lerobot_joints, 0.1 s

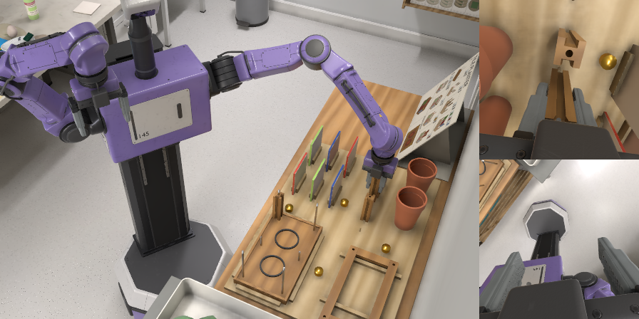R joints 169 28 51 75 41 -159 107, 375 -199 600, 0 0 -100, 0 -100 0, 94. L joints 133 61 16 74 -38 -76 -39, 503 558 116, 1 0 -100, -80 -60 0, 30. Torso joints 761. Base. Camera 1375 -339 1454, -63 30 -72, 45 89 -1
{"right_j1.pos": 169.5, "right_j2.pos": 28.1, "right_j3.pos": 50.5, "right_j4.pos": 75.4, "right_j5.pos": 40.7, "right_j6.pos": -159.2, "right_j7.pos": 107.0, "right_grip.pos": 100, "left_j1.pos": 132.6, "left_j2.pos": 61.1, "left_j3.pos": 16.4, "left_j4.pos": 74.0, "left_j5.pos": -37.8, "left_j6.pos": -75.8, "left_j7.pos": -38.9, "left_grip.pos": 32, "t1.pos": 761.0, "forward.pos": 0.0, "left.pos": 0.0, "turn_left.pos": 0.0}

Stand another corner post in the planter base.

{"right_j1.pos": 169.5, "right_j2.pos": 28.1, "right_j3.pos": 50.5, "right_j4.pos": 75.4, "right_j5.pos": 40.6, "right_j6.pos": -159.2, "right_j7.pos": 107.0, "right_grip.pos": 100, "left_j1.pos": 145.0, "left_j2.pos": 58.8, "left_j3.pos": 13.0, "left_j4.pos": 76.7, "left_j5.pos": -32.7, "left_j6.pos": -86.6, "left_j7.pos": -30.3, "left_grip.pos": 0, "t1.pos": 761.0, "forward.pos": 0.0, "left.pos": 0.0, "turn_left.pos": 0.0}
